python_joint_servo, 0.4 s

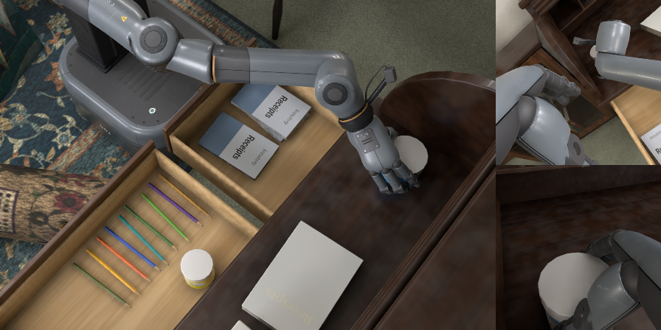R joints 80 19 -54 40 38 -57 94, 866 -72 214, 37 44 -82, 76 -65 -1, 76, tips 17 1 125, 28 96 126, 6 92 124, -16 90 121. L joints 107 54 -53 89 -98 102 -123, 507 25 440, 0 0 -100, -100 0 0, 96, tips 17 13 122, 29 -106 123, 6 -107 125, -18 -107 121. Torso joints 397. Camera 991 -674 1417, -27 31 -91, 77 64 -1
right.servo_j([1.399, 0.338, -0.934, 0.702, 0.668, -0.988, 1.638])
right.gripper.move(0.076)
right.move_thumb(0.017, 0.001, 0.125)
right.move_index(0.028, 0.096, 0.126)
right.move_middle(0.006, 0.092, 0.124)
right.move_ring(-0.016, 0.090, 0.121)
left.servo_j([1.862, 0.949, -0.930, 1.560, -1.718, 1.787, -2.154])
left.gripper.move(0.096)
left.move_thumb(0.017, 0.013, 0.122)
left.move_index(0.029, -0.106, 0.123)
left.move_middle(0.006, -0.107, 0.125)
left.move_ring(-0.018, -0.107, 0.121)
torso.move(0.397)

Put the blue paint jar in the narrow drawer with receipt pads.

right.servo_j([1.359, 0.429, -0.891, 0.917, 0.618, -1.135, 1.715])
right.gripper.move(0.056)
right.move_thumb(0.019, 0.043, 0.121)
right.move_index(0.026, 0.073, 0.127)
right.move_middle(0.006, 0.073, 0.122)
right.move_ring(-0.016, 0.089, 0.121)
left.servo_j([1.865, 0.948, -0.929, 1.563, -1.718, 1.790, -2.151])
